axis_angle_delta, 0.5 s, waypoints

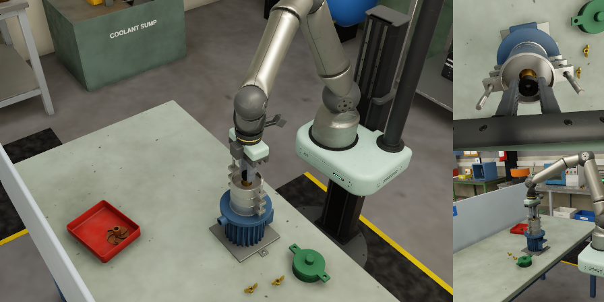R 496 66 247, 0 0 -100, 15 99 0, 26. Base. Camera 1121 710 1117, -49 -57 -66, -76 65 1

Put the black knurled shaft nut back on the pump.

position: -0.1 0.0 -0.3; rotation: -0.01 -0.01 -1.00 1.0; gripper: 0.0
base: 0.0 0.0 0.0
